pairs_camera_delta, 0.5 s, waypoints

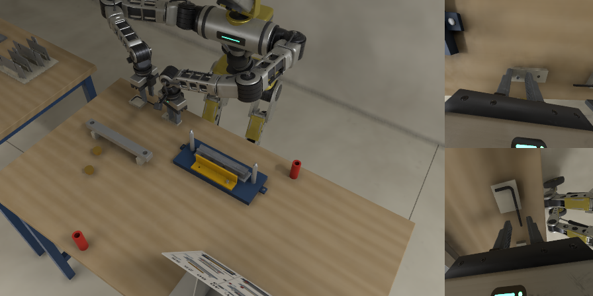R -300 -210 1554, -1 64 77, 55 -64 54, 31. L -188 -117 1513, -2 64 77, -72 -54 43, 28. Base. Camera 1119, 1 -64 -77

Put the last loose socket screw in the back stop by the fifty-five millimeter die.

L: position x=+0 y=-1 z=-2 grip=-28 | base forward=+0 left=+0 turn_left=+0.0
